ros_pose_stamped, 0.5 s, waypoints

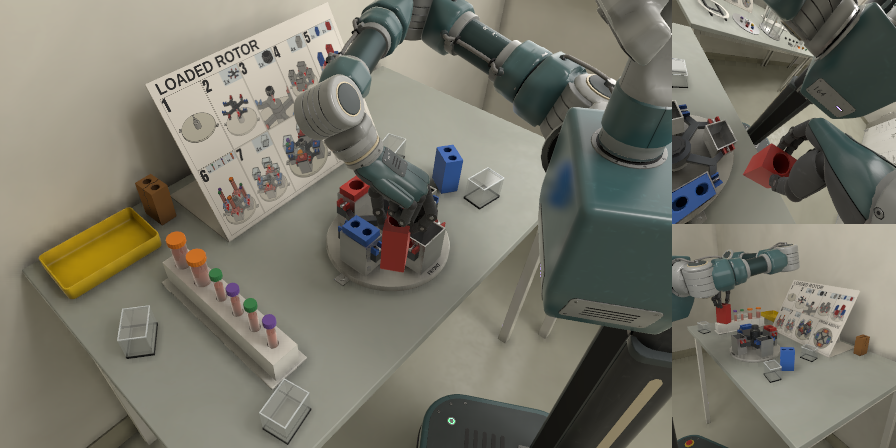R 307 -44 1000, 0 1 -100, -100 2 0, 33, tips 15 21 124, 24 69 126, 7 69 125, -10 41 57, -22 41 52. Base. Camera 263 551 1583, 17 -69 -71, -97 -23 -1
pose: {position: {x: 0.3065, y: -0.0437, z: 1.0001}, orientation: {x: -0.701, y: 0.713, z: 0.004, w: 0.001}}
gripper: {position: 0.0333}
thumb: {thumb_x: 0.0150, thumb_y: 0.0210, thumb_z: 0.1243}
index: {index_x: 0.0236, index_y: 0.0692, index_z: 0.1258}
middle: {middle_x: 0.0066, middle_y: 0.0695, middle_z: 0.1253}
ring: {ring_x: -0.0100, ring_y: 0.0411, ring_z: 0.0572}
little: {little_x: -0.0217, little_y: 0.0407, little_z: 0.0523}
base: {forward: 0.0000, left: 0.0000, turn_left: 0.000}

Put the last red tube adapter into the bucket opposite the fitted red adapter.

pose: {position: {x: 0.2668, y: -0.1444, z: 0.9943}, orientation: {x: -0.512, y: 0.859, z: 0.004, w: -0.001}}
gripper: {position: 0.0184}
thumb: {thumb_x: 0.0171, thumb_y: 0.0471, thumb_z: 0.1172}
index: {index_x: 0.0220, index_y: 0.0556, index_z: 0.1224}
middle: {middle_x: 0.0060, middle_y: 0.0569, middle_z: 0.1210}
ring: {ring_x: -0.0099, ring_y: 0.0427, ring_z: 0.0555}
little: {little_x: -0.0215, little_y: 0.0412, little_z: 0.0514}
base: {forward: -0.0001, left: -0.0001, turn_left: 0.000}
